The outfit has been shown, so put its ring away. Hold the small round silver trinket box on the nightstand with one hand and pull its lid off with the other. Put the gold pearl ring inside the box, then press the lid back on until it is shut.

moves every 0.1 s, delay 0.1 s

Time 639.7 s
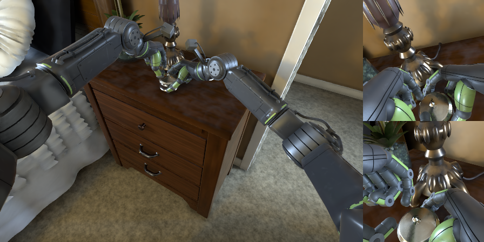C546 R489605397427568497496499600065t514507624i523585626m507588625r490541562l478540556e572590314 L485592394528596506491509401010t517471607i517435608m506456574r490460566l479461559e436554299

Rm498497500r500500502 L500499498
Rm498497500r500500502
Rt500501500m499497500r500500502l501500501
Rt500507500i500494500m499493500r500499501l501499501
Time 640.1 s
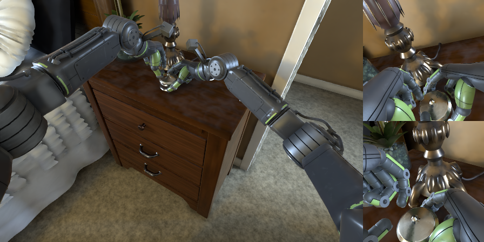C546 R489605397427568497496499600063t515508624i524585625m506587625r490541565l478540558e572590314 L485592394528596506490509401010t517471607i517435608m506456574r490460566l479461559e435554298

Rt500511500i500490500m500488500r500499501
R499500498t501522497i499490499m500490498r500500499l500500499
Rt504544488i498480496m499482495r500500497l500500498
Rt507559476i497471493m499475491l501500497
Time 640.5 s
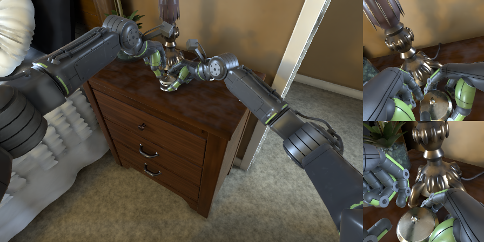C546 R489605397427568497496499600055t515512624i524582625m507582625r490540565l479539558e572590314 L485592394528596506490509401010t517471607i517435608m506456574r490460566l479461559e435554298

Ri497470493r500500497l501501497
Rt507558474i497467491m498471490r500500497
Rr500500497l500500498
Rt506556476i497468492m498472491r500500497l500500498
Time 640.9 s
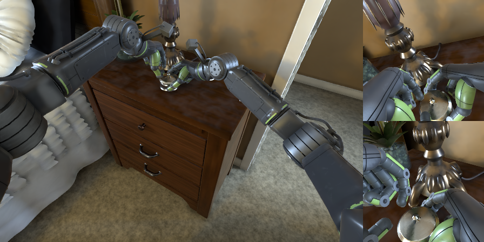C546 R489605397427568497496499600054t515513624i524582625m507582625r490540560l479540555e572590314 L485592394528596506490509401010t517471607i517435608m506456574r490460566l479461559e435554299

Rt506552480i497471494m499474493l500500498
Rt505547484i497474495m499477494r500501497l500501498
Rt504543487i498477496m499480495l500501498
Rt503539489i498478496m499481496
Rt503537490m499482496r499501499l500501499
Rt503536491i498479497m499483497
Rt504539490m499482496r500501499
Rt504543487i497476496m498480495r500501499
Rt505547485i497474495m498478495
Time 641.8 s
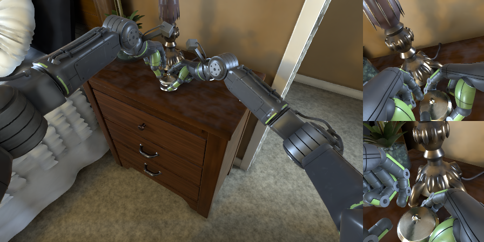C546 R489605397427568497496499600055t515512624i525582625m507582625r490542556l478542551e572590314 L485592394528596506490509401010t517471607i517435608m506456574r490460566l479461559e435554299

Rt505549483i497473494m499477494
Rt505551481i498471494m499476493
Rr500501500
Rt505550482i497472494
